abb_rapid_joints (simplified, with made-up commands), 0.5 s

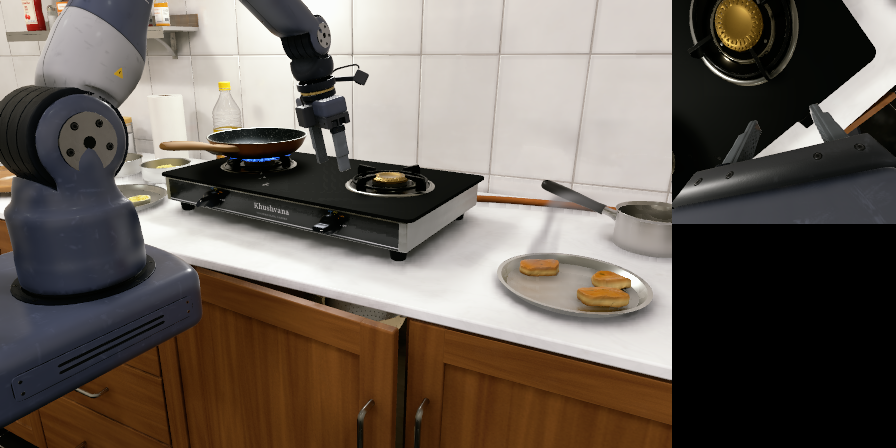R joints 0 34 89 -7 46 -152, 549 -24 1034, 19 -9 -98, -41 -91 1, 74. Torso joints 590. Base. Camera -238 -602 1242, 76 56 -33, 58 -81 -1
MoveAbsJ [0.4,34.4,88.9,-7.3,45.8,-151.6], v10, fine, tool0;
g_MoveTo 74.1;
Set_torso [590.1];
Set_base [0.0,0.0,0.0];

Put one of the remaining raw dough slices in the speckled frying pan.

MoveAbsJ [-16.6,30.7,90.1,-6.5,49.6,-149.1], v300, fine, tool0;
Set_base [0.0,0.1,0.0];
